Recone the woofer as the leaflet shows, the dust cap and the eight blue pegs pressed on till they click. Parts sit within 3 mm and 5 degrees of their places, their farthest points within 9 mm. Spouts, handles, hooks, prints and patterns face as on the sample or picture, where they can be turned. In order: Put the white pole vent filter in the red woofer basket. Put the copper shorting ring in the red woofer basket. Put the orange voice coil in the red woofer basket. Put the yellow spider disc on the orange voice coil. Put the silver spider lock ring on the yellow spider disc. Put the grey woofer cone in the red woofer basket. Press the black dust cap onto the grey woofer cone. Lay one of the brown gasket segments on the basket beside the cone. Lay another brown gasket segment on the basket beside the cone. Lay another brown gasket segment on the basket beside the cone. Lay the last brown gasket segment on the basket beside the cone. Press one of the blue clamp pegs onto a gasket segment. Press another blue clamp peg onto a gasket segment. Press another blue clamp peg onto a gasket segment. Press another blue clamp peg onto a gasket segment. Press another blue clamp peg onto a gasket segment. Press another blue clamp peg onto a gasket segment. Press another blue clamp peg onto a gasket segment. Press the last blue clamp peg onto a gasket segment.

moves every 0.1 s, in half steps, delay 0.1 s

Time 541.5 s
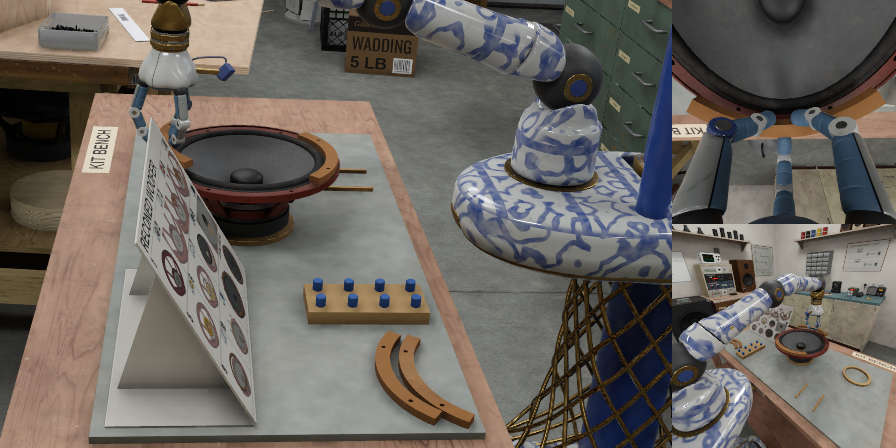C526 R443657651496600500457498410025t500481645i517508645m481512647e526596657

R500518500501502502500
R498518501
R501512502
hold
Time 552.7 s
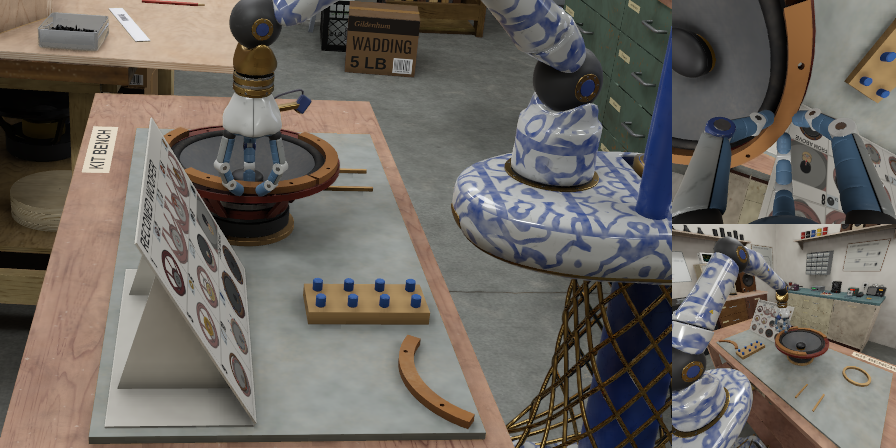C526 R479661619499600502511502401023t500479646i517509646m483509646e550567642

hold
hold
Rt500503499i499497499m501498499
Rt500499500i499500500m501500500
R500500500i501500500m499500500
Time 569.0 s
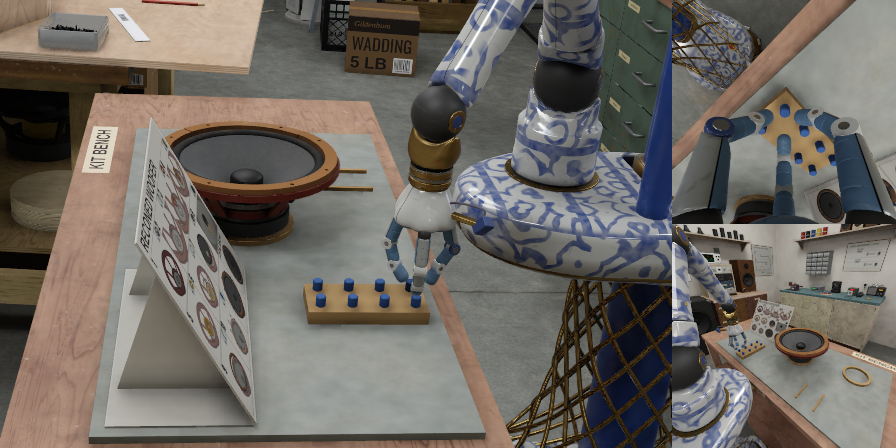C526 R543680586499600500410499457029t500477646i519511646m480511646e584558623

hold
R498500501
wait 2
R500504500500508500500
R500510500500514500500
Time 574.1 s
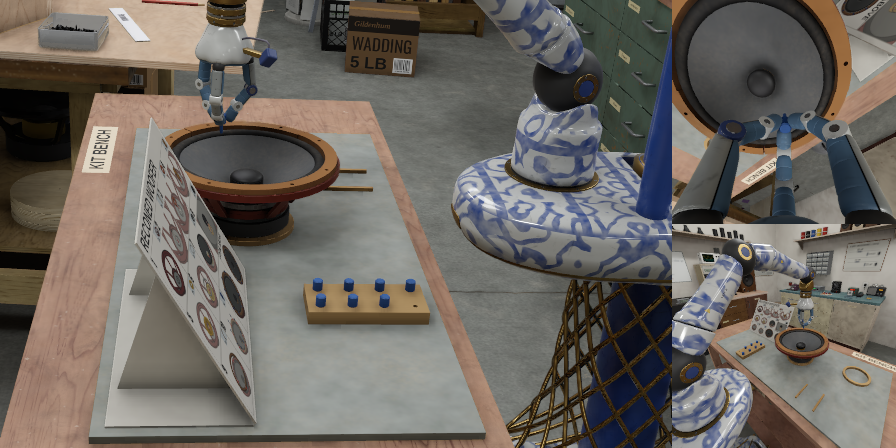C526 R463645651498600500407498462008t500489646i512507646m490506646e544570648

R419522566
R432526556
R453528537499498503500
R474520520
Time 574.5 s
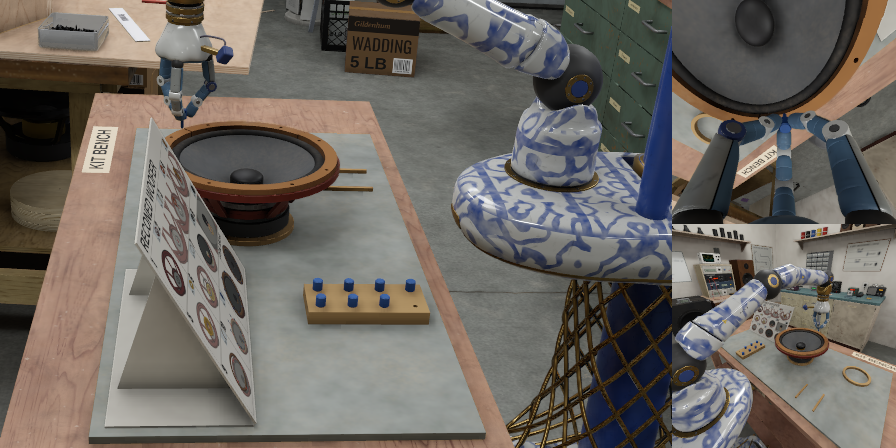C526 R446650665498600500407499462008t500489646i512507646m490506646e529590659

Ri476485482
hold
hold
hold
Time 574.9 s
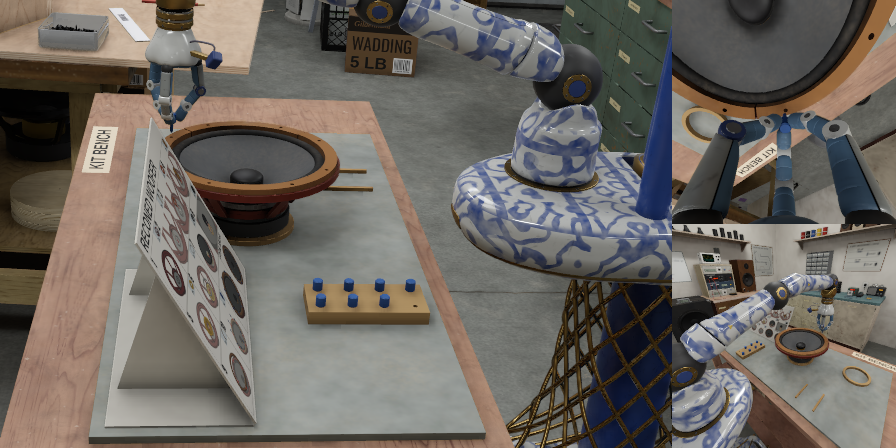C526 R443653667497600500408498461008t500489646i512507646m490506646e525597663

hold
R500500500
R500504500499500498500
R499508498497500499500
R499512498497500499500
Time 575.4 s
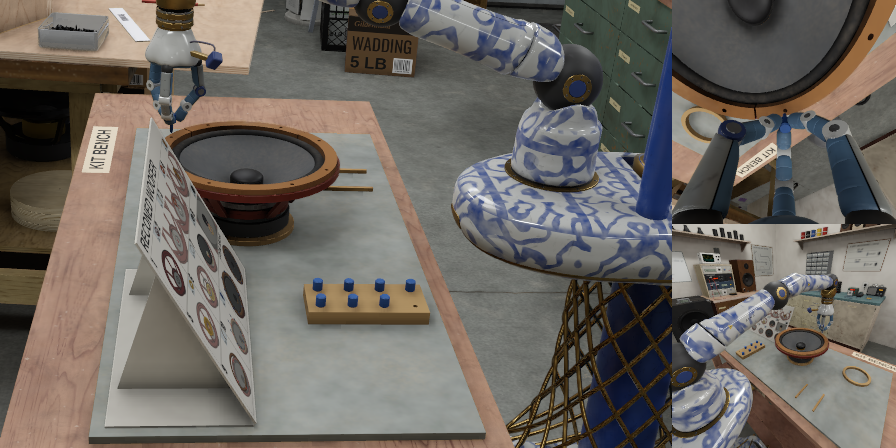C526 R443653667498600499408498461008t500489646i512507646m490506646e525598663

R502510499499500498500
R501512502499500498500
R499512503
R499510503
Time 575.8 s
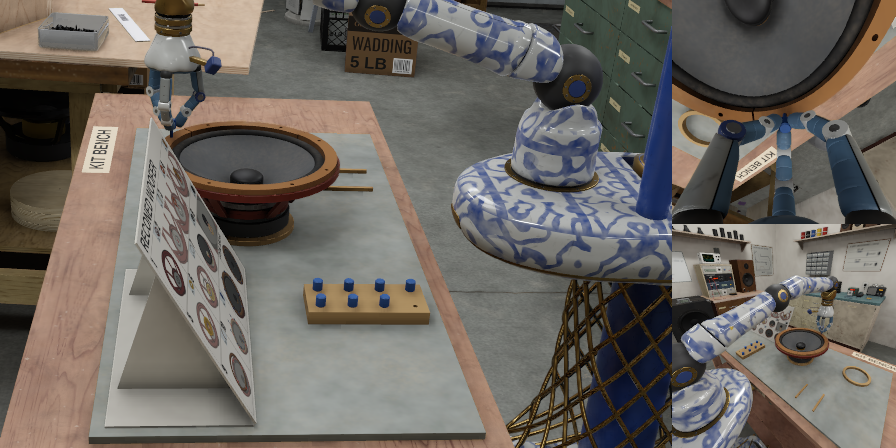C526 R443656667499600499408498461008t500489646i512507646m490506646e525599663

R501512502
R500514500
R500514500
R500514500
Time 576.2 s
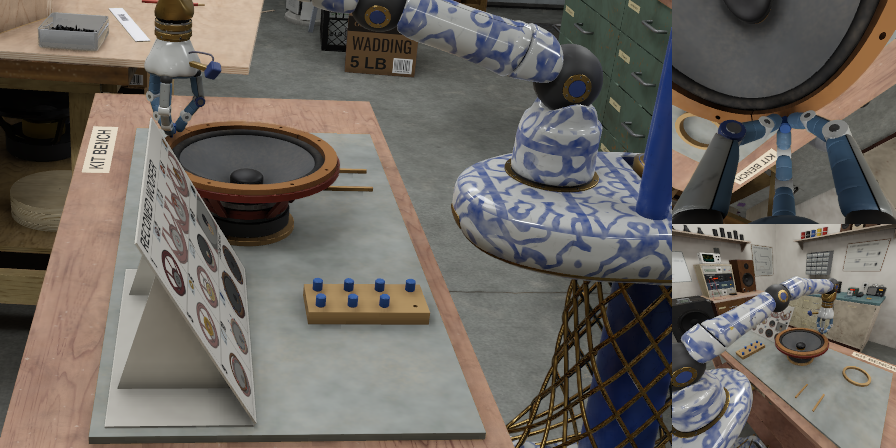C526 R443658667499600498408498461008t500489646i512507645m490506645e525599663

R502516499i476486482m523487483
R502518499
R502518499
R502514499
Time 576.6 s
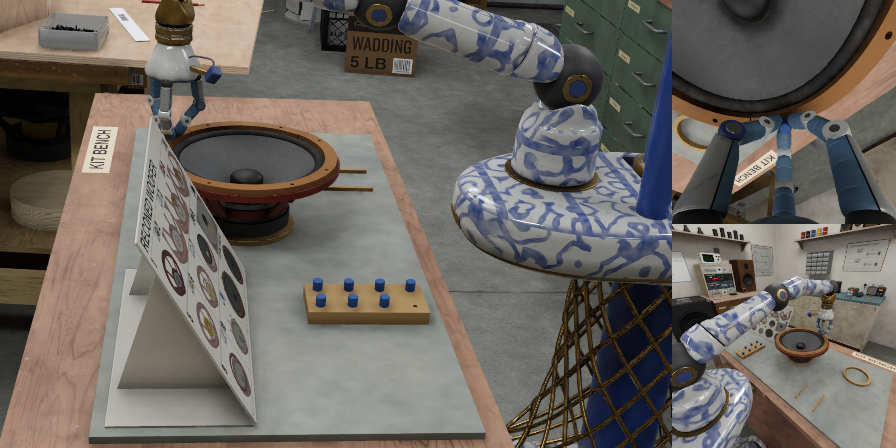C526 R443659667498600498408498461008t500489645i511507645m490506645e525598663

R500508500
R500504500
R500502500
R500502500
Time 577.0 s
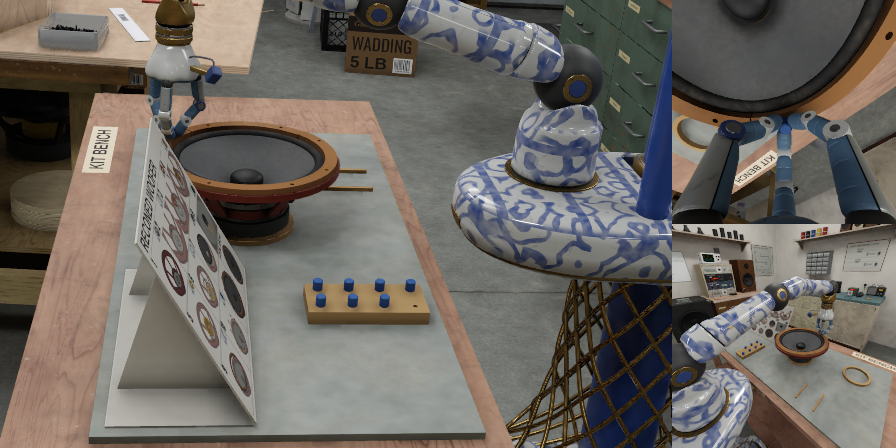C526 R443659667498600498408498461008t500489645i511507645m490506645e525599663

hold
R500502500i477486483
hold
Rt500511494i485491491m515491491
R500500500t500502499i497498499m503498499
Rt500499500i501500500m499500500
R500498500t500499500i501501500m499501500
R500496500t500498499i501501499m499501499
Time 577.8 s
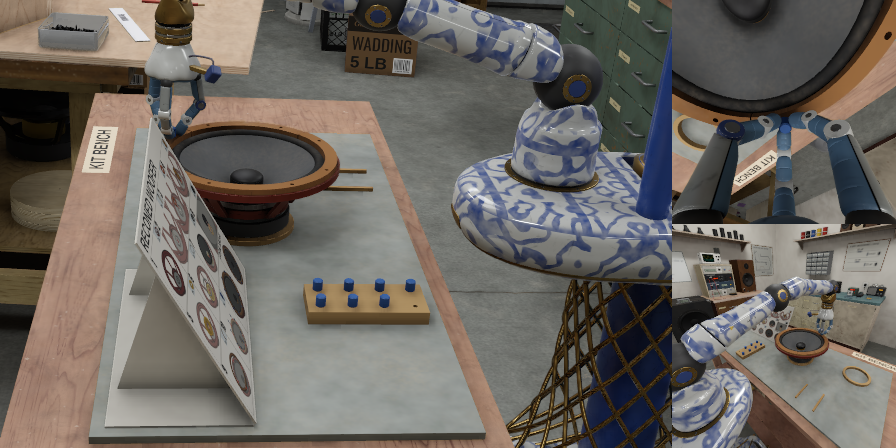C526 R443659667499600498408498461012t500487646i513508646m488507646e525599663

R500488500t500498499i502501499m498501499
R506476493t500492500i506503500m494504500
R521462478i506503501m494504501
R539456458t500494501i504502501m495503501e538424452
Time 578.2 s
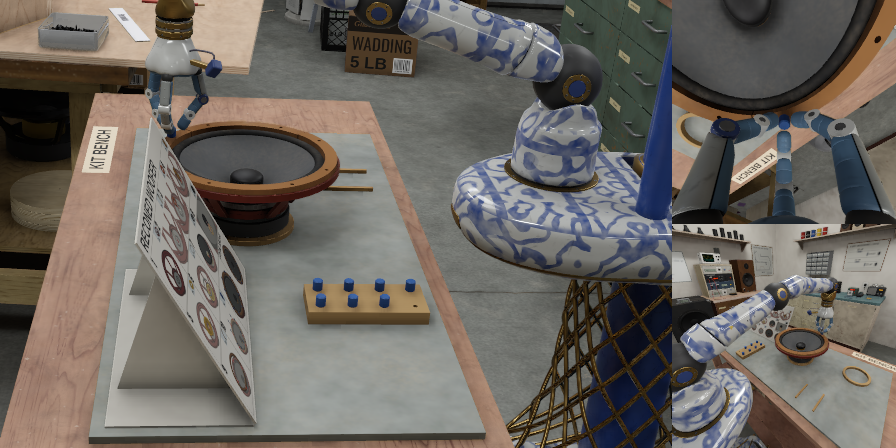C526 R445655665499600498408498462023t500481645i518510646m483510646e527594661

R556460438t500497501i502501501
R567468427
R572474423
R574478422m499500500
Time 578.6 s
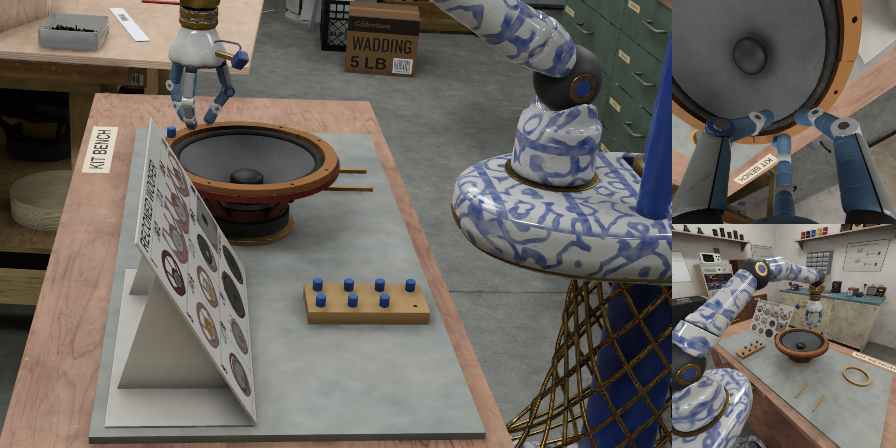C526 R456648652498600498408498461028t500478646i519511646m481511646e536580651

R573484420501502497500
R571490421
R571496421
R573504420
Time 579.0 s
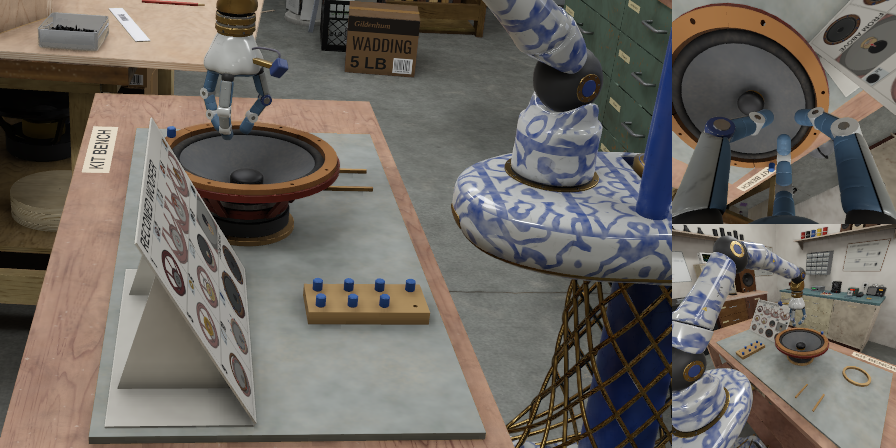C526 R472645635498600499407498462029t500478646i519512646m481511646e550567643

R571514421502500499500
R570522423
R569532426
R567540427
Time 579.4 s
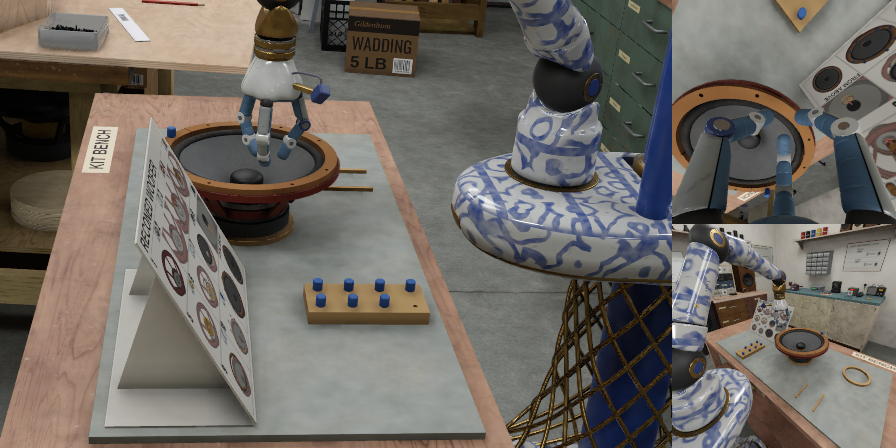C526 R487649618498600500407498462029t500478646i519512646m480511646e562560637

R565546428e529500466
R564552430501500497500
R563556433
R561556433
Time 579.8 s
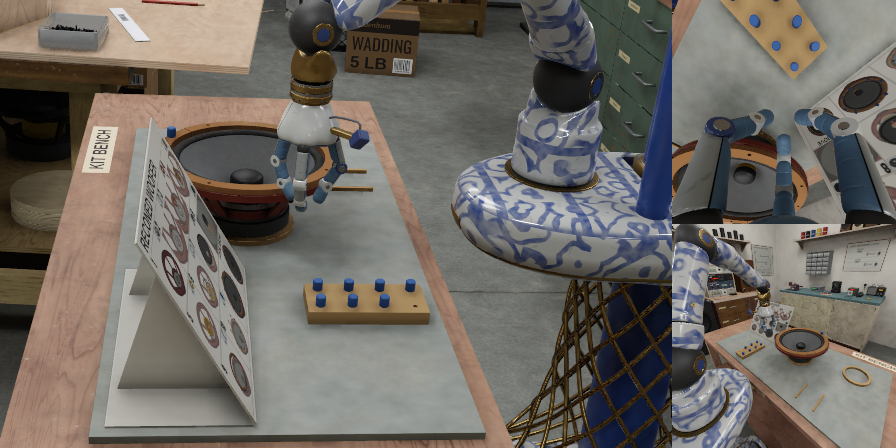C526 R502660603499600500407499462029t500478646i519512646m480511646e569560630

R561556433
R559558434
R555560438
R547560450
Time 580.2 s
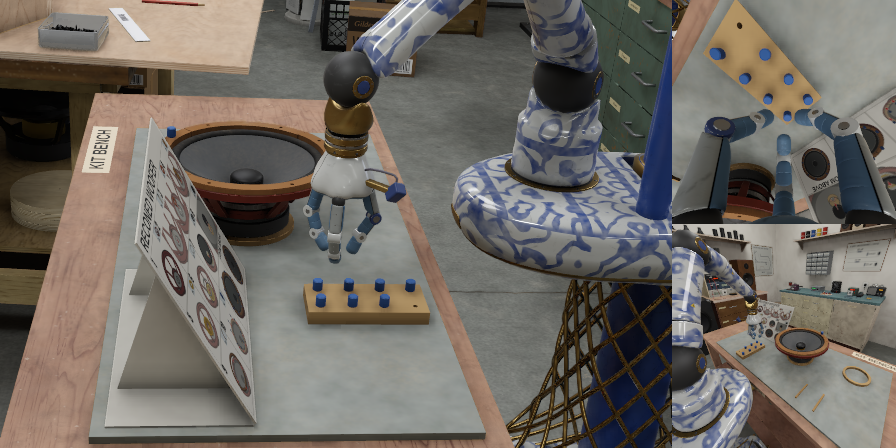C526 R515672588500600500407500462029t500478646i519512646m480511646e573563622

R527554471
R511546489
R501538497
R500526500
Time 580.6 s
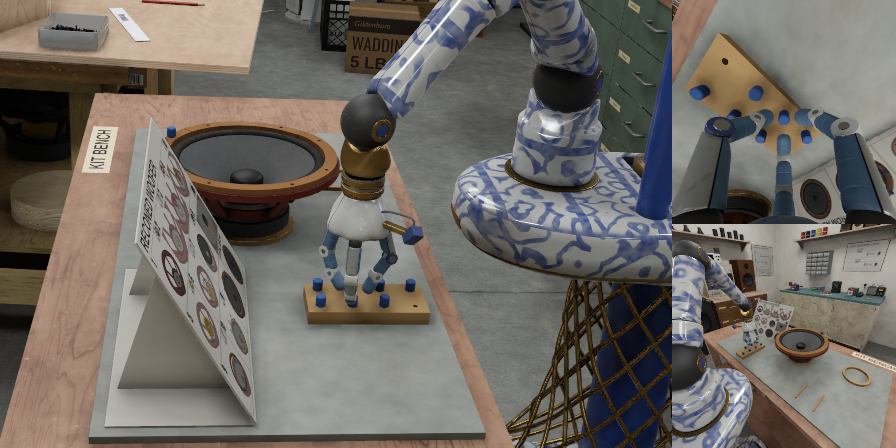C526 R520684583500600500407500462029t500478646i520512646m480511646e573568616

R500512500
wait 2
Rt500501500i499499500m501500500
Rt500504500i496498500m504498500
hold
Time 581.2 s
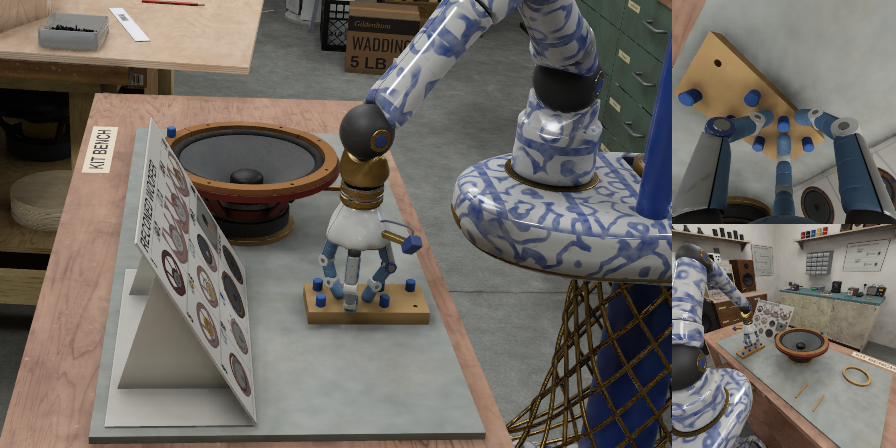C526 R520686583500600500407500462029t500478646i519511646m480511646e571570615

R500498500500502500500t500504500i496498500
Rt500504500i496497500m504498500
Rt500504500i496497500m504498500
R501500502t500504500i496497500m504498500
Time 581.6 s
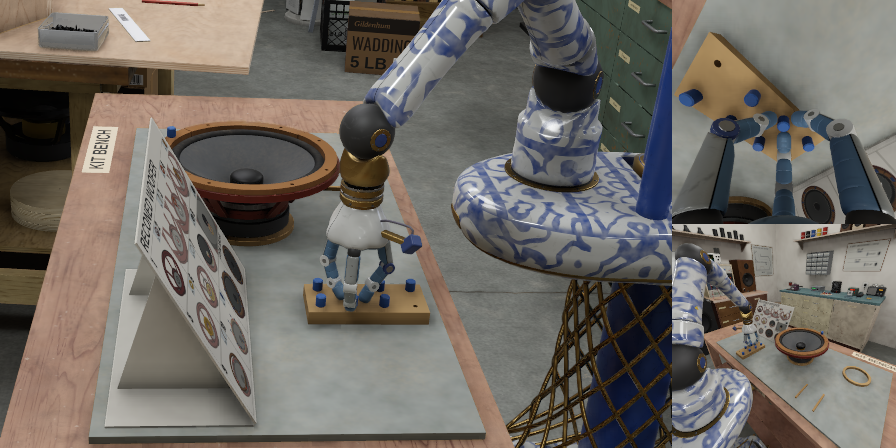C526 R520686583500600500407500463018t500483646i515509647m485509646e571570615

Rt500504500i496497500m504498500
R500500500t500504500i495497500m504498500
Rt500502499i496498498m503498498
Rt500510494i486492491m513492492
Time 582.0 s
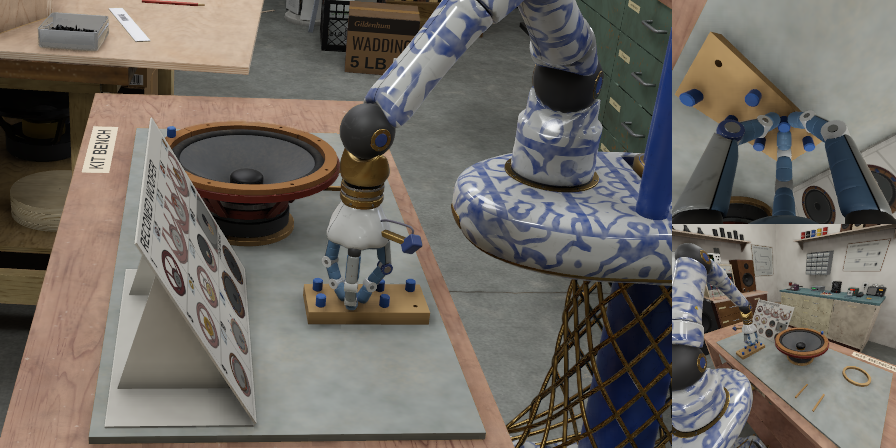C526 R520686583500600500407500463012t500486647i512507647m488507647e571569615

Rt500517489i478487483m522487484
Rt500520488i475486481m525486482
R500488500
R500472500
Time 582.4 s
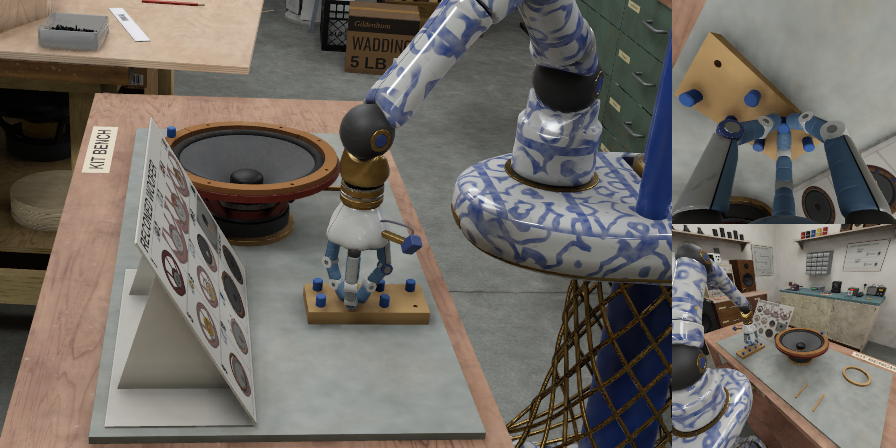C526 R520686583500600500407500463008t500488645i510506646m489507646e571570615

R497460503
R493452505
R476440516500498500500e508480518
R457430531
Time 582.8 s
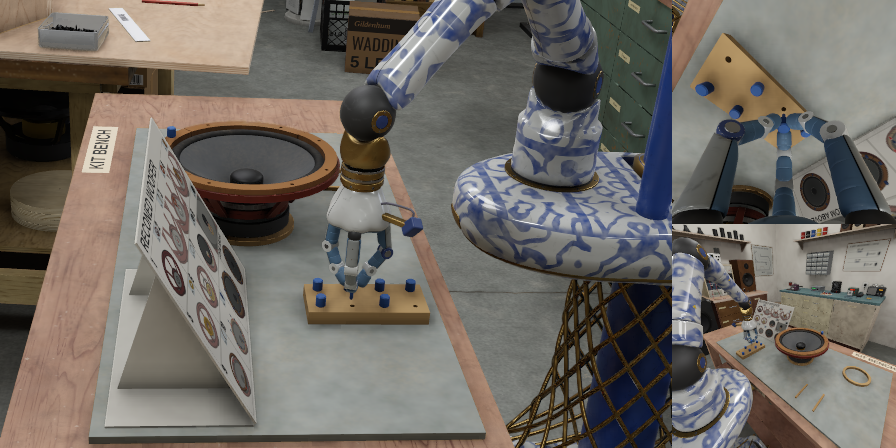C526 R519678583500600500407499463008t500488645i510506646m489507646e573566618

R440432544500498500500
R429440553500496500500
R423448556500494500500
R420452557501494502500
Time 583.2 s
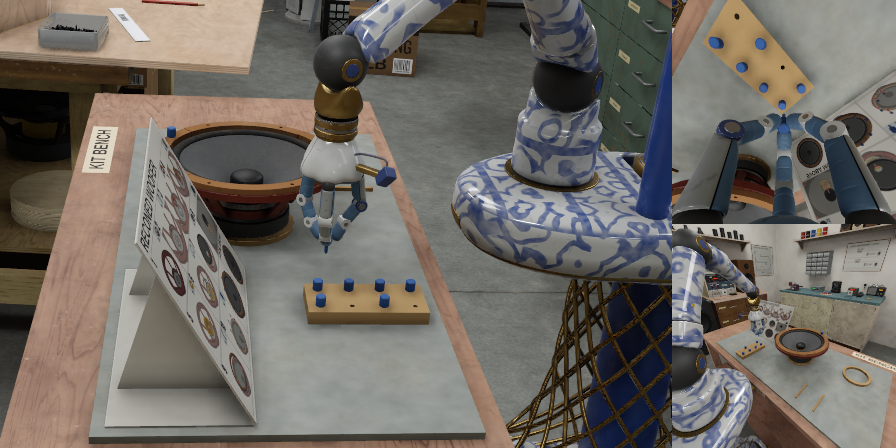C526 R507664592499600499408499461008t500488645i510506646m489507646e571562624

R418458558501496502500
R417464560501496502500
R415470561500494500500
R415474561500494500500
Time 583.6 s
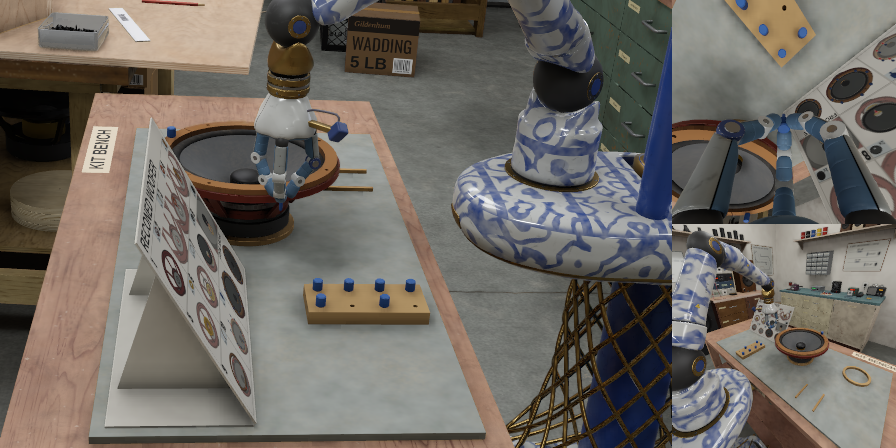C526 R489655604499600500410499457008t500488645i510506646m489507646e562564630

R413480562501496502500
R413486562501496502500
R413492562499494503500
R412496565499494503500
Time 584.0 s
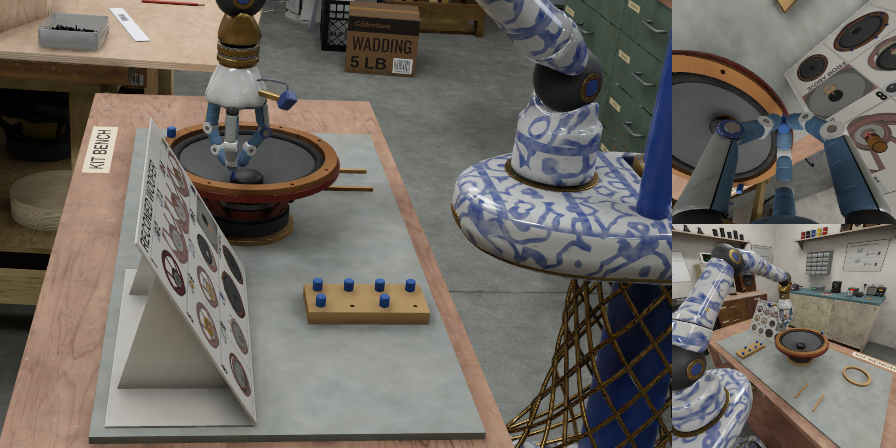C526 R471650618499600500411499454008t500488645i510506646m489507646e549572635

R414502564
R418506558501498502500m523485482
R436514544
R458518530
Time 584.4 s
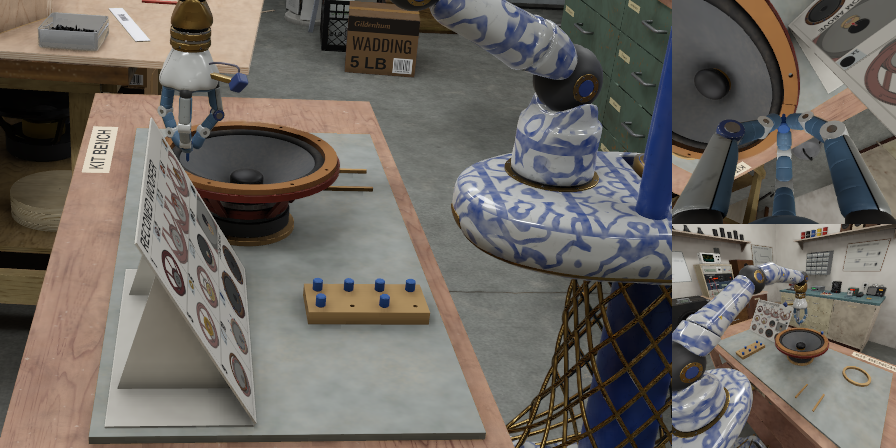C526 R452650631498600500413499451008t500488645i510506646m489507646e534587643

R478514515
hold
hold
hold
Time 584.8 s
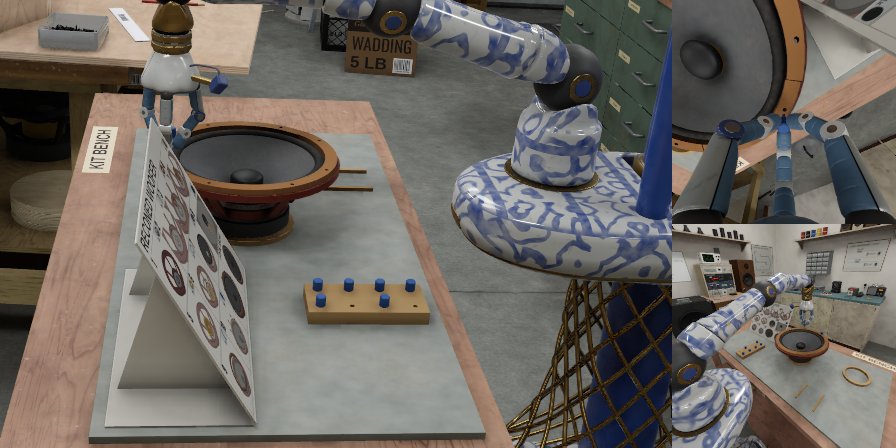C526 R446653636498600500413498451008t500488646i510506646m489506645e528597648

hold
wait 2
R501498497
hold
hold
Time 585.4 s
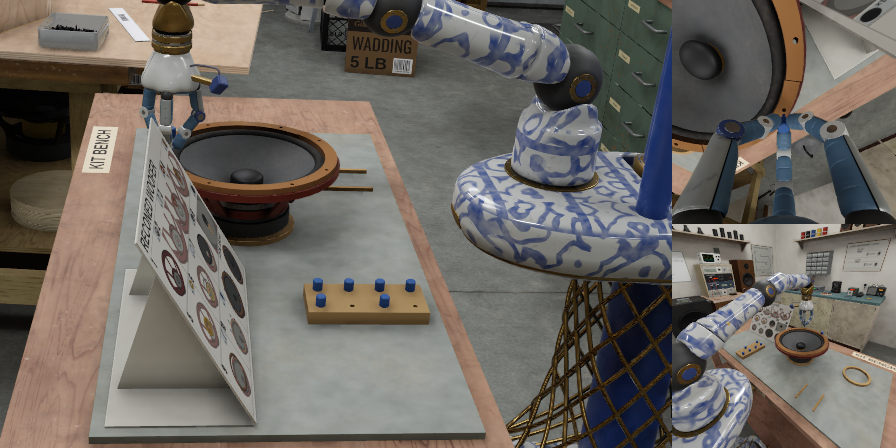C526 R446653635498600500413498451008t500488646i510506646m489506645e528597647

hold
R500502500
R500506500499500498500
R502508499498500496500
R502510499i477486483
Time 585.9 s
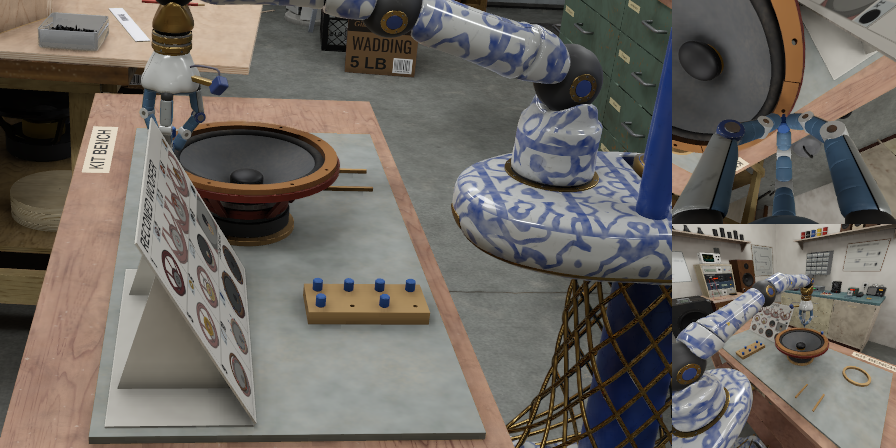C526 R447653635498600500413498451008t500488646i510506646m489506645e528598648

R502510499499500498500
R500510500
R498510501
R496510502
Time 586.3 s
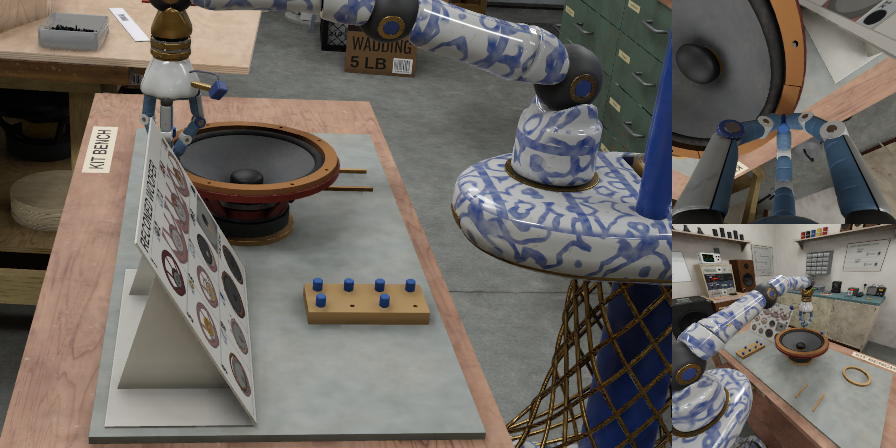C526 R447656635500600499413499451008t500488646i510505646m489506645e527599648

R498510501
R498512501
R500512500
R500512500
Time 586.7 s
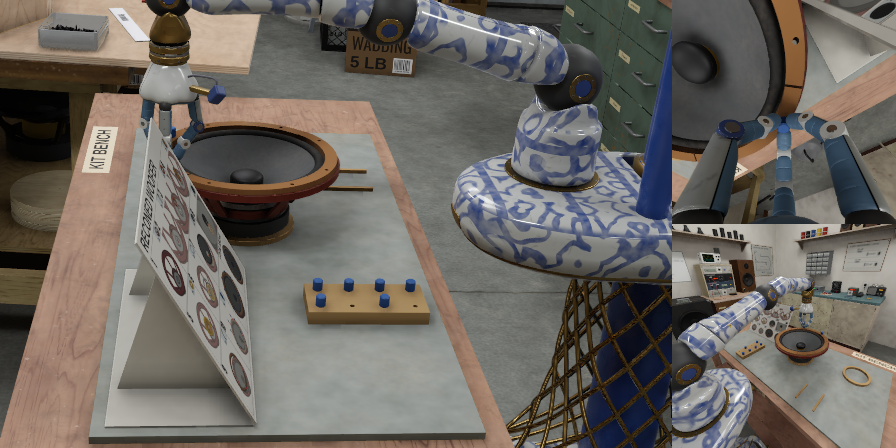C526 R446657635500600499413499451008t500488646i510505646m489506645e527601648

R498514501
R500516500
R501518502
R501518502
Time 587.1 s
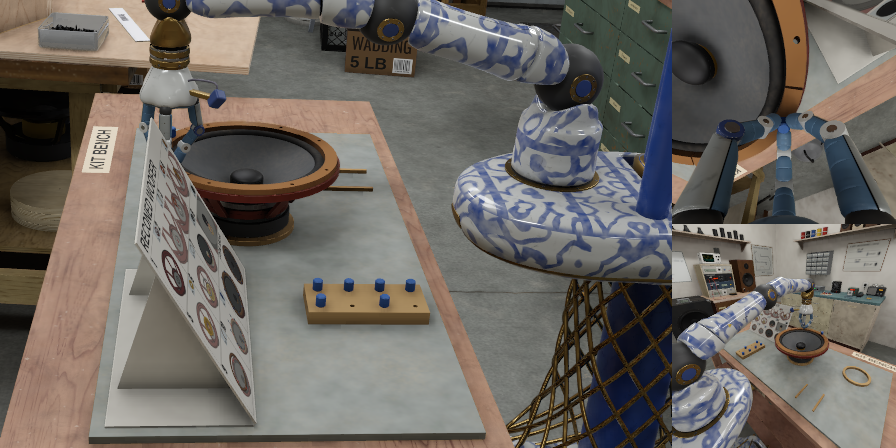C526 R446659635500600499413499451008t500488646i510505646m489506645e527600648

hold
R500512500i476486482m523486483
R498508501
R498504501
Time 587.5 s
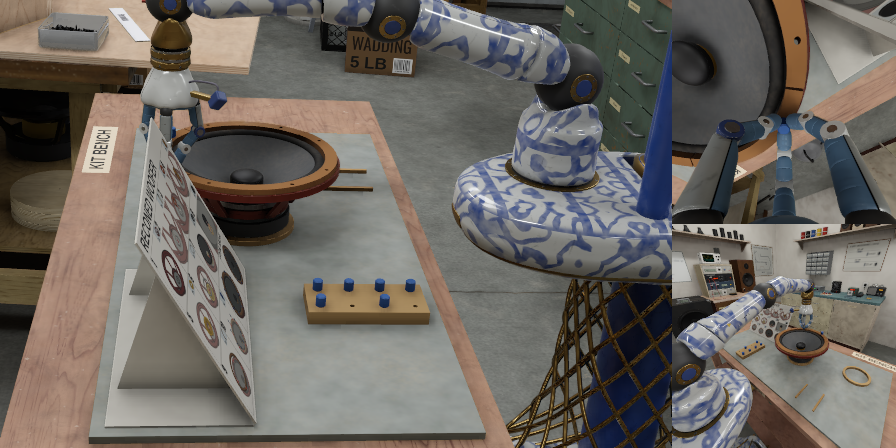C526 R447659635499600499413499451008t500488645i510506645m489507645e527599647

hold
R500504500
hold
hold
R498502501t500511495i486492492m514492492
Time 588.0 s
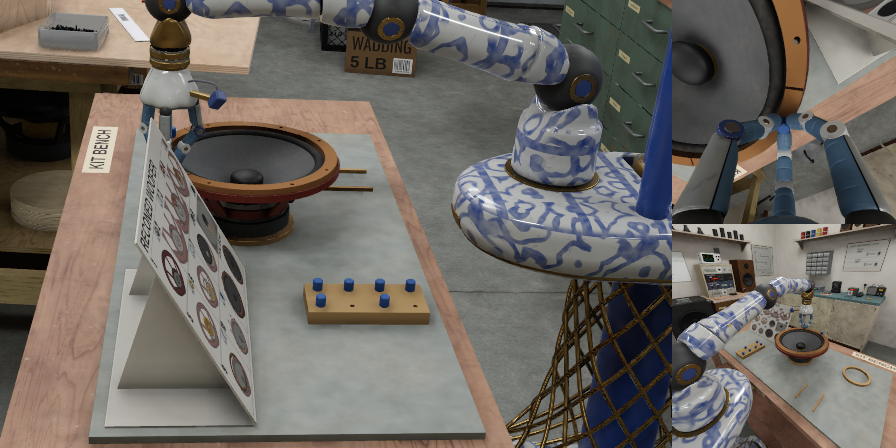C526 R446659635500600499413499451008t500488645i510506646m489507645e527600648

Rt500501500i498499500m502499500
R500500500t500499500i501500500m499500500
R500498500t500499499i501501499m499501499
R500490500t500498499i501501499m499501499
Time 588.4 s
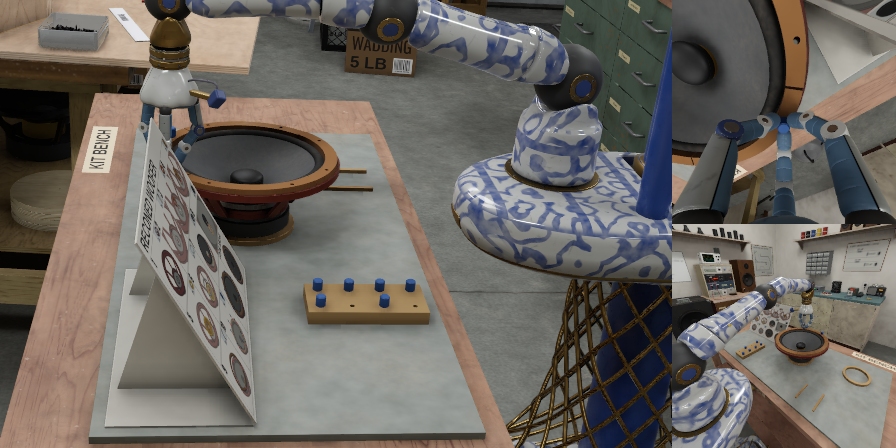C526 R446659635500600499413499451012t500486646i512506647m487507646e527600648

R506478498t500498499i502501499m498501499
R527468482t500493500i507504500m494503500
R553468467i507504501m494503501
R578476453t500495501e573396450
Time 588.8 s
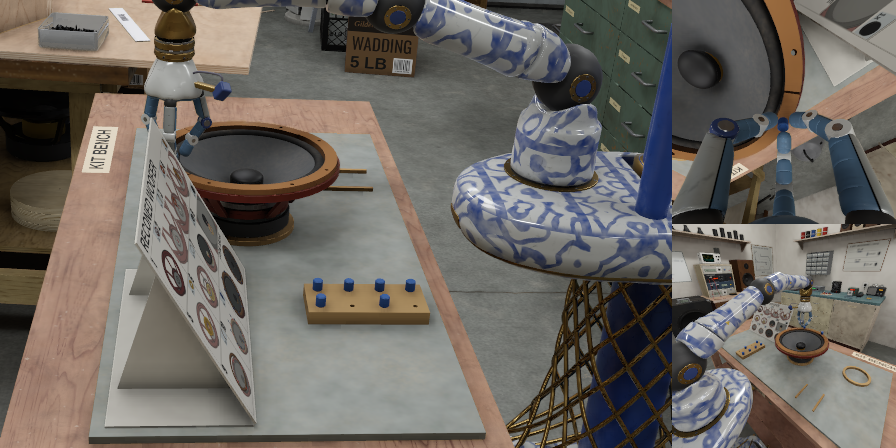C526 R450654633500600499413499451021t500481645i515509646m484510645e529595646

R591490447t500498501e581406449
R594500446t500499501
R596506445
R595510443502502499500
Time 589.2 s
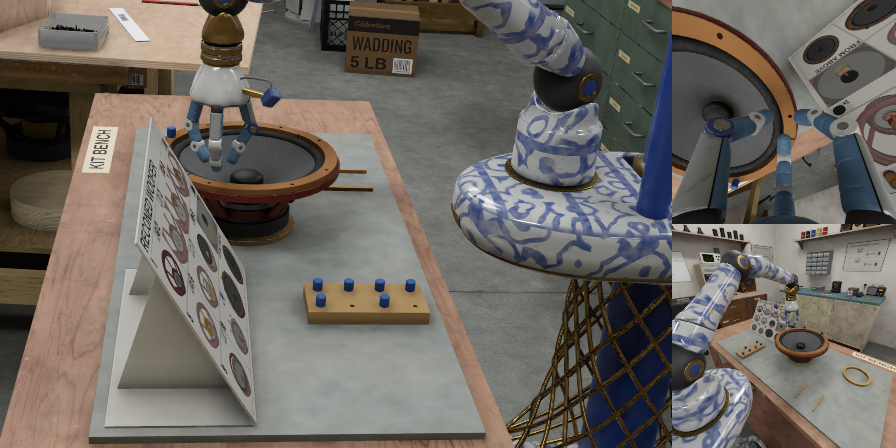C526 R469653621499600499413499451028t500478647i519511646m481511646e546574637

R594514444
R592520445
R593526446
R591530447
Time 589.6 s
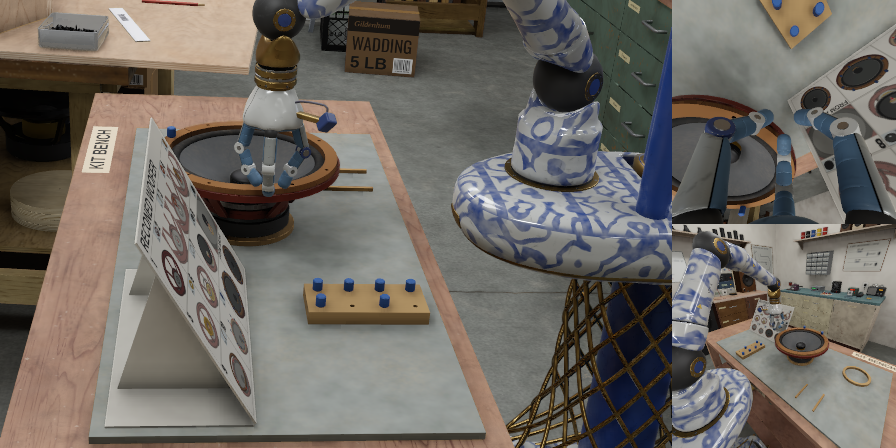C526 R489657609499600499412499452028t500478647i519511646m481511646e560564632

R588534446
R586538447
R587542449
R585544450
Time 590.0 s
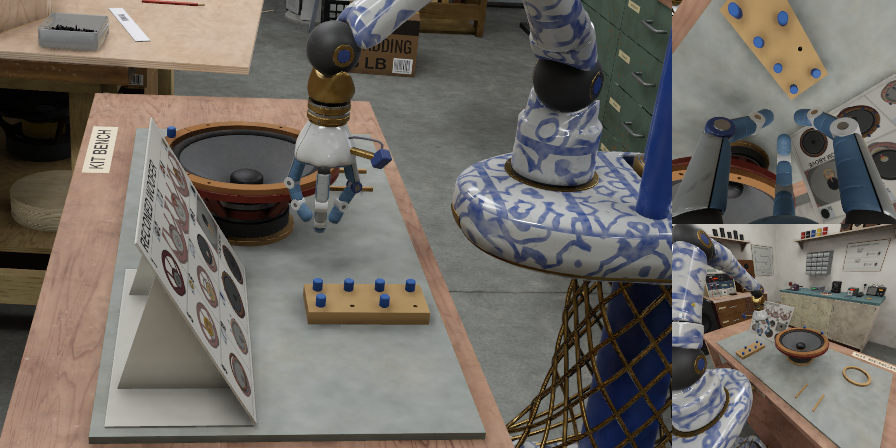C526 R509665597499600500412499452028t500478647i519511646m481511646e571560629

R583546450e535504470
R580550452
R573554457500502500500
R549552471
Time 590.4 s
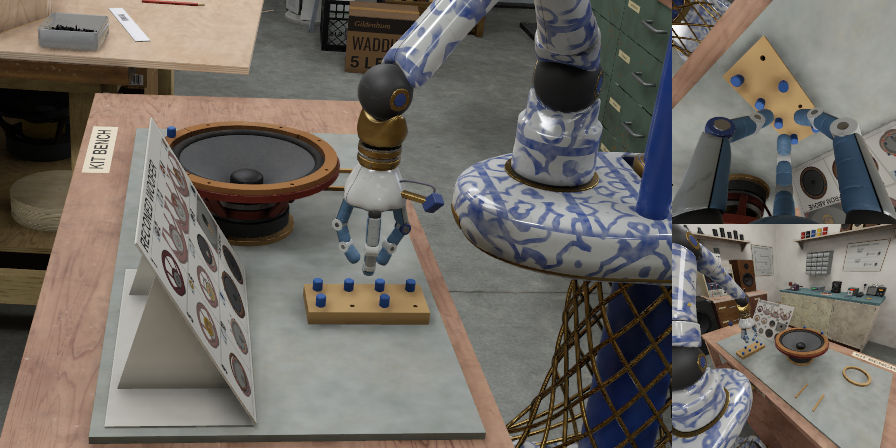C526 R526675587499600500412499452029t500478647i519511646m481511646e578560623

R522548486499500498500
R507538497
R501530502
R500516500
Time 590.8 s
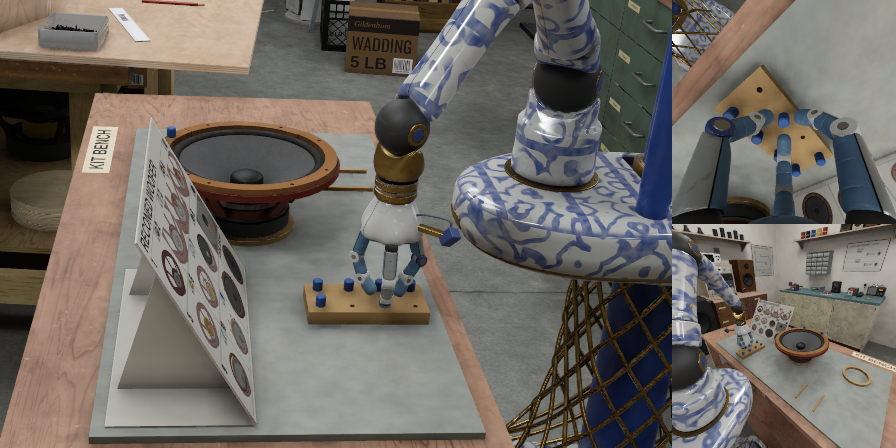C526 R531685584500600500412500452029t500478647i519511646m481511646e578564618

hold
hold
hold
Rt500505500i496498500m504498500
hold
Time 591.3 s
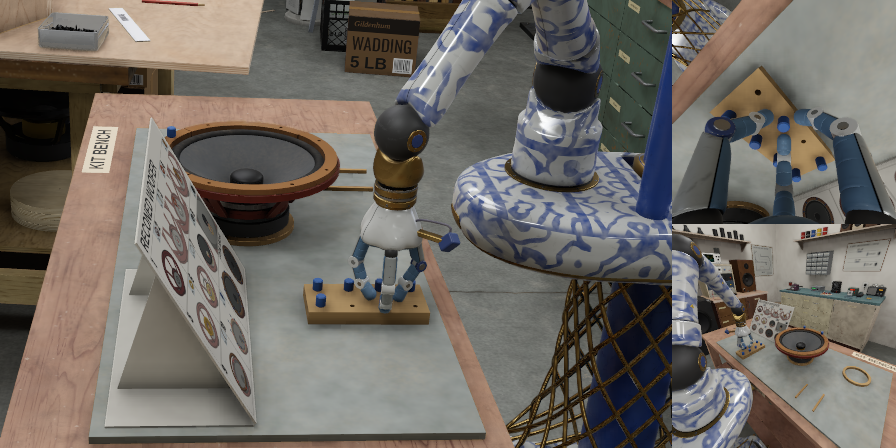C526 R531686584500600499412499452028t500478647i519511646m481511646e577565617

Rt500505500i496498500m504498500
Rt500505500i496498500m504498500
Rt500505500i496498500m504498500
Rt500505500i496497500m504497500
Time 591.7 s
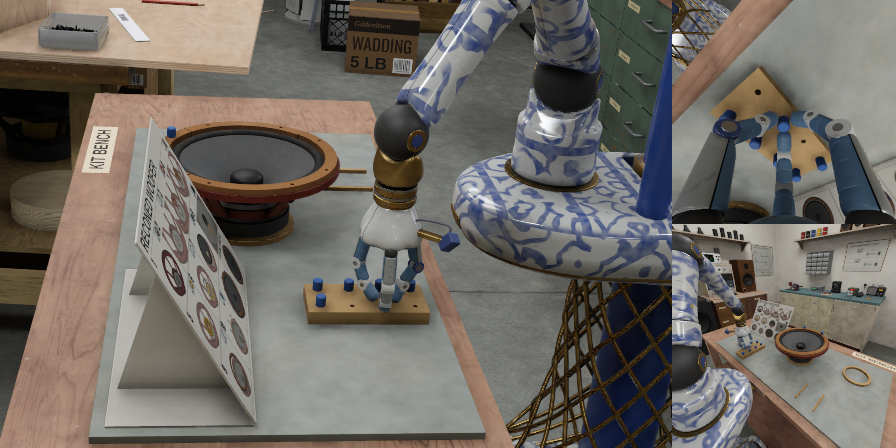C526 R531686584500600499412499452017t500484647i515508647m485509646e577565617

Rt500505500i496497500m504497500
Rt500501500i499500500m504497500
Rt500505497i494497496m506497497
Rt500513492i484491489m515491490
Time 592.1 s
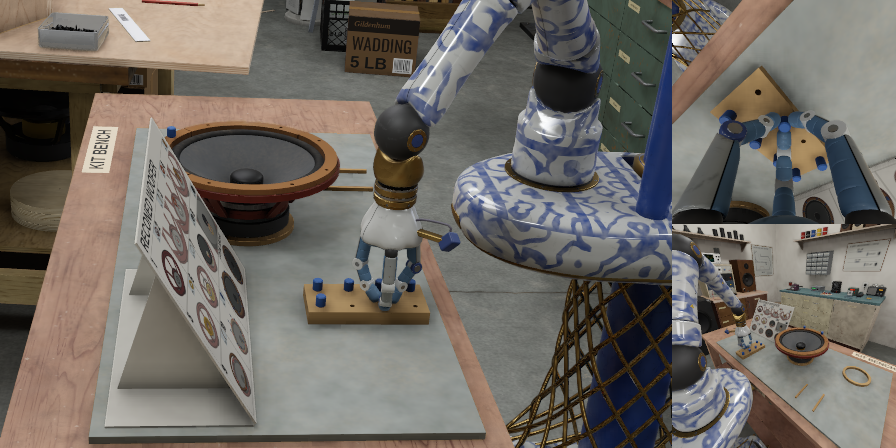C526 R531686584500600499412499452012t500487648i513507647m488507647e577565617

Rt500519489i477486484m522487484
Ri478487485
R500492500
R500478500t500518490i478487485m521488485
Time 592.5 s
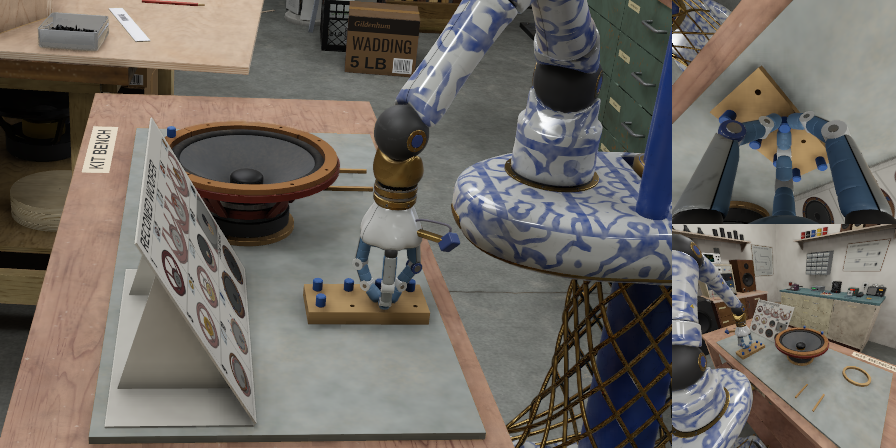C526 R531686584500600499412500452009t500488646i511507646m489506646e577565617

R497464503t500518489m522487484
R493456509t500519489i477486484
R482450525
R467442546i476486483m523486483
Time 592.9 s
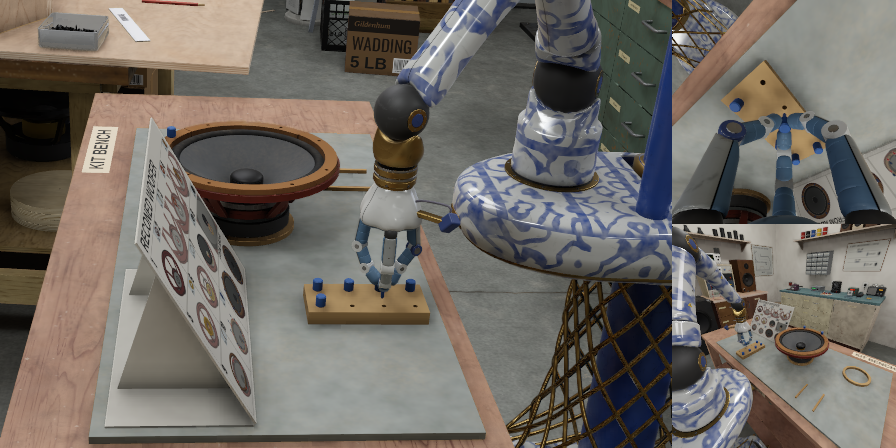C526 R529677586500600499412499452008t500489646i511507646m489507646e579560622

R453438563t500520488
R447440570i476485482m524486482
R444442573
R443444576
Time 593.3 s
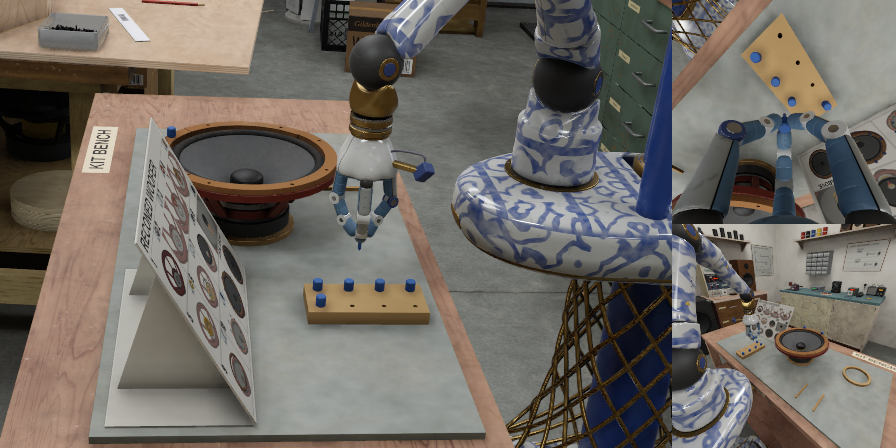C526 R520665599500600499412499452008t500489646i511507646m489506646e578556630

R444446575
R444446575
R443450578
R440452579e484500518
